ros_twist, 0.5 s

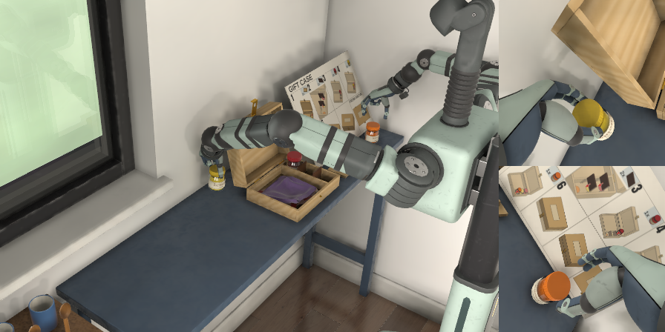R 467 -473 109, 1 3 -100, 97 25 2, 63, tips 12 2 104, 20 77 105, 5 76 105, -9 34 55. L 663 176 114, -10 -18 -98, -89 46 1, 40, tips 12 -12 104, 20 -65 105, 5 -65 105, -9 -36 47. Base. Camera -331 1379 1119, 50 -68 -54, -80 -60 2

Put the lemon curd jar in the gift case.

right_twist: {linear: {x: 0.000, y: 0.000, z: 0.000}, angular: {x: 0.00, y: 0.00, z: 0.00}}
right_gripper: {position: 0.063}
right_thumb: {thumb_x: 0.000, thumb_y: 0.000, thumb_z: 0.000}
right_index: {index_x: 0.000, index_y: 0.000, index_z: 0.000}
right_middle: {middle_x: 0.000, middle_y: 0.000, middle_z: 0.000}
right_ring: {ring_x: 0.000, ring_y: 0.000, ring_z: 0.000}
left_twist: {linear: {x: -0.185, y: -0.011, z: 0.058}, angular: {x: 0.00, y: 0.00, z: -0.28}}
left_gripper: {position: 0.025}
left_thumb: {thumb_x: 0.001, thumb_y: 0.002, thumb_z: 0.002}
left_index: {index_x: 0.000, index_y: 0.000, index_z: 0.000}
left_middle: {middle_x: 0.002, middle_y: -0.003, middle_z: 0.000}
left_ring: {ring_x: 0.000, ring_y: 0.000, ring_z: 0.000}
cmd_vel: {linear: {x: 0.000, y: 0.000}, angular: {z: 0.000}}
